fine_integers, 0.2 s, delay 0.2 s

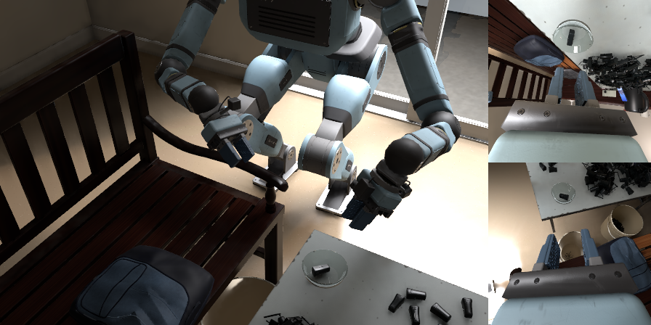R 677 168 366, 31 80 -52, 95 -21 25, 38. L 697 471 323, 45 -35 -82, 61 79 0, 23. Camera 1482 714 1131, -65 -43 -63, -53 85 -4
67742,16819,36634,-17757,-16397,-12241,3809,69663,47105,32349,8290,24165,-2614,2259

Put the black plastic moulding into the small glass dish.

done
